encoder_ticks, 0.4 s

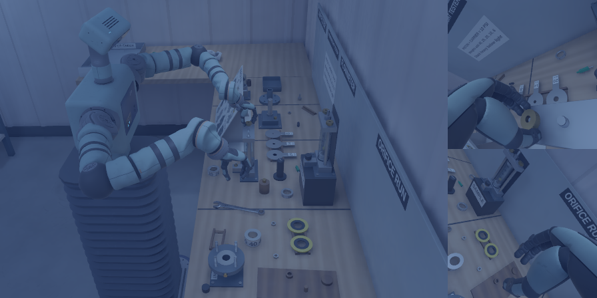R joints 51 90 -34 108 113 -76 35, 470 -349 382, -1 0 -100, 94 34 0, 31, tips 13 18 104, 20 61 105, 5 61 106. L joints 74 56 -76 107 86 -112 145, 506 218 228, 0 0 -100, -77 -64 0, 30, tips 13 -18 104, 20 -60 105, 5 -61 106. Torso joints 359. Base. Camera 519 -1330 1148, -7 82 -56, 100 5 -4
2629,3076,1664,3276,3332,1184,2451,31,13,18,104,20,61,105,5,61,106,2892,2684,1178,3269,3024,773,3701,30,13,-18,104,20,-60,105,5,-61,106,359,0,0,2048

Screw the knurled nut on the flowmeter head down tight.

2629,3076,1664,3276,3332,1184,2451,31,12,18,105,20,61,106,5,61,106,2892,2684,1178,3269,3024,773,3700,19,13,-19,104,20,-51,105,5,-50,106,359,0,0,2048
